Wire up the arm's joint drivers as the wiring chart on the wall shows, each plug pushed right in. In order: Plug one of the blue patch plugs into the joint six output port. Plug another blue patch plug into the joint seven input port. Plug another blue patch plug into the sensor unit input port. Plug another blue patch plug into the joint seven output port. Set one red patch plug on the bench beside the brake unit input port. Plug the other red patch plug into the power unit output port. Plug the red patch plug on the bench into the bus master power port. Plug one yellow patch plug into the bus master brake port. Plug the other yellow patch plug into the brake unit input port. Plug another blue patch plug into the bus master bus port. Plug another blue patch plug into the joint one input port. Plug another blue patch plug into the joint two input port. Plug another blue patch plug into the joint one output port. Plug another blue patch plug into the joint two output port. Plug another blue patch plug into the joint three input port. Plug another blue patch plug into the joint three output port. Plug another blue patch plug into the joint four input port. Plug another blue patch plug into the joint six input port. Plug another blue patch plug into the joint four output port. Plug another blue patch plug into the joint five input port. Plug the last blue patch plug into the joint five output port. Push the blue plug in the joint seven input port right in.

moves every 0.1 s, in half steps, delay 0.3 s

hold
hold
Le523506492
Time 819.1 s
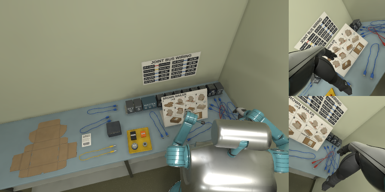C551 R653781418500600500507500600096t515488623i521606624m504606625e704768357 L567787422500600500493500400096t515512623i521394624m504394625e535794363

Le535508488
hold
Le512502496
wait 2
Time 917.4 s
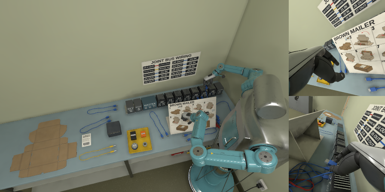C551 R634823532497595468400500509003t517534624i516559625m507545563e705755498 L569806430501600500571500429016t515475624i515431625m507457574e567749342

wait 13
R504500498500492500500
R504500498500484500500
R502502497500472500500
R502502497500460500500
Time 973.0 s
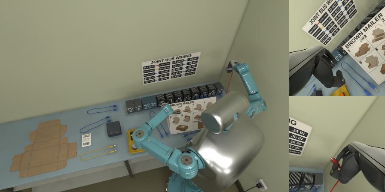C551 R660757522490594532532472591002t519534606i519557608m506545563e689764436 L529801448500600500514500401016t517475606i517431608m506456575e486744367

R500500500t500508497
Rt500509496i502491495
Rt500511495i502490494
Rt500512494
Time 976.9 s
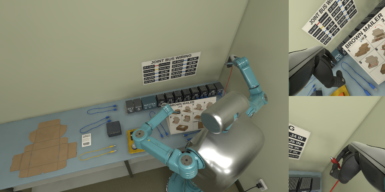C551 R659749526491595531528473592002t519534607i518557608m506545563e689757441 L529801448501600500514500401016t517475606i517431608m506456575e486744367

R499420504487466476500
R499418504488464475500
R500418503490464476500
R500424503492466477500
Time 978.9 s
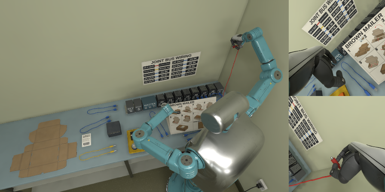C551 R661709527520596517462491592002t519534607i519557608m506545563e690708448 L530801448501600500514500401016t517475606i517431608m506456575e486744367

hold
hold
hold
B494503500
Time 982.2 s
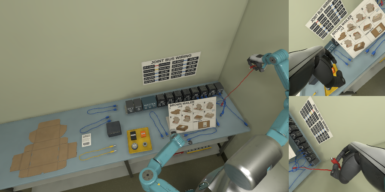C551 R671709471520596517462491592002t517534607i519557608m506545563e700708392 L540801392501600500514500401016t517475606i517431608m506456575e496744311

hold
hold
hold
hold
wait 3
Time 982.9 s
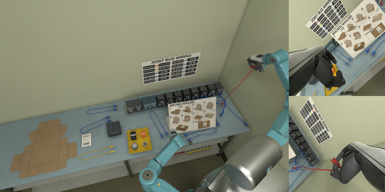C551 R671709471520596517462491592002t517534607i519557608m506545563e700708392 L540801392501600500514500401016t517475606i517431608m506456575e496744311

hold
hold
hold
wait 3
Rt502511494
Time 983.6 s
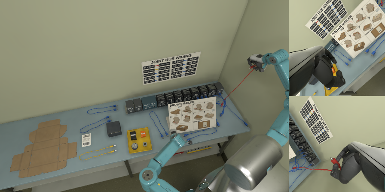C551 R671709471520596517462491592002t517534607i519557608m506545563e700708392 L540801392501600500514500401016t517475606i517431608m506456575e496744311

hold
hold
hold
hold
hold
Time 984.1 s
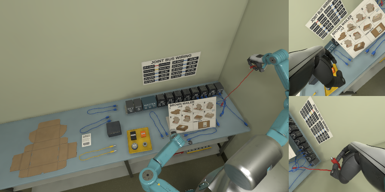C551 R671709471520596517462491592002t518534607i519557608m506545563e700708392 L540801392501600500514500401016t517475606i517431608m506456575e496744311

hold
hold
hold
hold
hold
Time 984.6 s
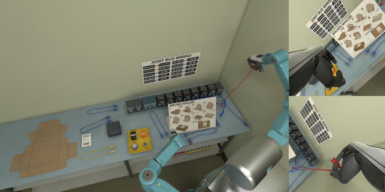C551 R671709471520596517462491592002t518534606i519557608m506545563e700708392 L540801392501600500514500401016t517475606i517431608m506456575e496744311

hold
hold
hold
hold
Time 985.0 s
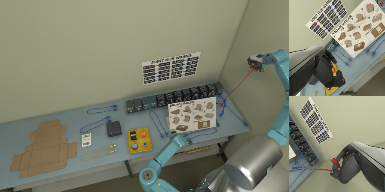C551 R671709471520596517462491592002t518534606i519557608m506545563e700708392 L540801392501600500514500401016t517475606i517431608m506456575e496744311

hold
hold
hold
hold
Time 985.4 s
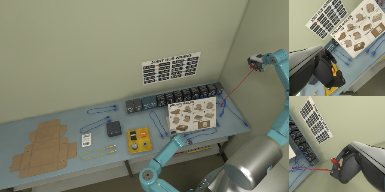C551 R671709471520596517462491592002t518534606i519557608m506545563e700708392 L540801392501600500514500401016t517475606i517431608m506456575e496744311

hold
R500494500 L500496500e502508497
R500482500e502476494 L500484500e506516492
R500468497e504458491 L500468500e511514488
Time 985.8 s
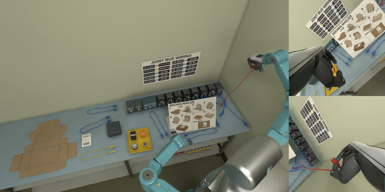C551 R671709471520596517462491592002t518534606i519557608m506545563e700708392 L540801392501600500514500401016t517475606i517431608m506456575e496744311

R500454497e504444491 L498456499e514504488
R500444497e501434491 L500448497e514494490
R498448499e500438493 L501450498e513488492
R500452500e500446493 L500454500e513484495
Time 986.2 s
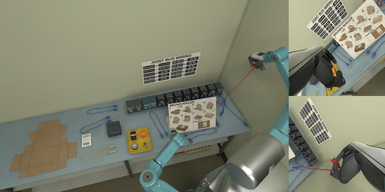C551 R671704471520596517462491592002t518534606i519557608m506545563e700703391 L540795392501600500514500401016t517475606i517431608m506456575e498746309

R500458500e501452496 L500458500e513482495
R500454500e501448496 L500458500e513482495
R498456499e501450496 L500458500e513482495
R498458499e501452496 L500458500e515484496
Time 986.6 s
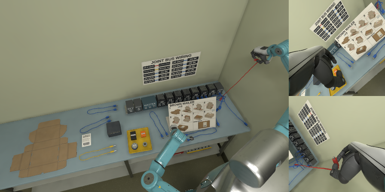C551 R671694471520596517462492592003t518534607i519557608m506545563e700690389 L540785392501600500514500401016t517475606i517431608m506456575e500744307

R500464500e502456497 L500464500e518488495
R502472501e505464496 L500472500e520492492
R500486500i502490495e504480498 L500486500e520504492
Rt500508496i501494497e501494498 Le513510495
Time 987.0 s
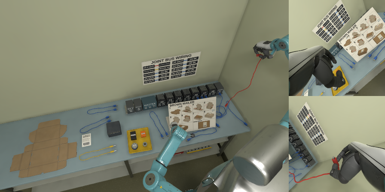C551 R671684471520596517462491592003t518534607i519557608m506545563e700679388 L540776391501600500514500401016t517475606i517431608m506456575e503740306

Rt500506497i501495498
hold
hold
hold
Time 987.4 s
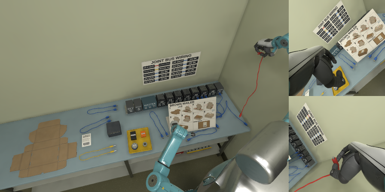C551 R671682471520596517462491592003t518534607i519557608m506545563e701675388 L540773391501600500514500401016t517475606i517431608m506456575e507740305

hold
hold
hold
hold
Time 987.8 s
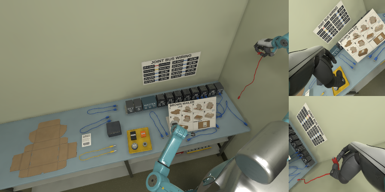C551 R671682471520596517462491592003t518534607i519558608m506545563e701674388 L540773392501600500514500401016t517475606i517431608m506456575e507740305

hold
hold
hold
hold
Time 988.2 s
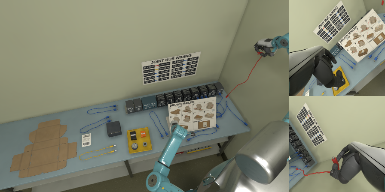C551 R671682471520596517462491592003t518534607i519558608m506545563e701674388 L540773392501600500514500401016t517475606i517431608m506456575e507740305

hold
hold
hold
hold
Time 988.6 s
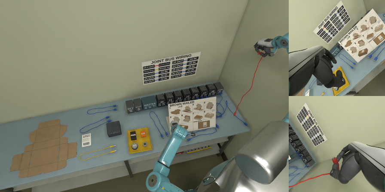C551 R671682471520596517462491592003t518534607i519558608m506545563e701674388 L540773392501600500514500401016t517475606i517431608m506456575e507740305

hold
hold
hold
hold
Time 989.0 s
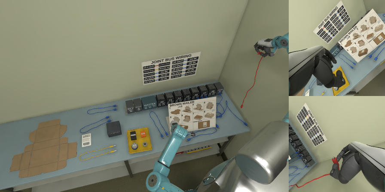C551 R671682471520596517462491592003t518534607i519558608m506545563e701674388 L540773392501600500514500401016t517475606i517431608m506456575e507740305

hold
hold
hold
hold
